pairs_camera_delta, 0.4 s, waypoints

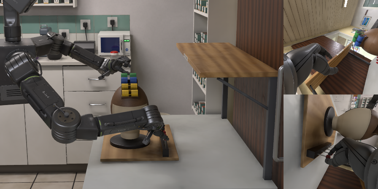R 88 164 1808, 65 53 54, -53 -19 83, 4, tips 13 28 105, 13 51 106, 5 36 62, -8 34 55, -18 33 50. L -61 -118 2235, 72 48 -50, -2 74 67, 21, tips 12 -16 105, 12 -62 105, 6 -37 62, -8 -34 56, -18 -33 50. Camera 661, 0 -97 -23

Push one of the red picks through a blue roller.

R: position x=+0 y=-8 z=-2 grip=-3 thumb thumb_x=+0 thumb_y=+5 thumb_z=-1 index index_x=+1 index_y=-4 index_z=-1 middle middle_x=+0 middle_y=+0 middle_z=-2 ring ring_x=+0 ring_y=+0 ring_z=-2 little little_x=+0 little_y=+0 little_z=-2 | L: position x=+0 y=+0 z=+0 grip=+1 thumb thumb_x=+0 thumb_y=+0 thumb_z=+0 index index_x=+0 index_y=+0 index_z=+0 middle middle_x=+0 middle_y=+0 middle_z=+0 ring ring_x=+0 ring_y=+0 ring_z=+0 little little_x=+0 little_y=+0 little_z=+0
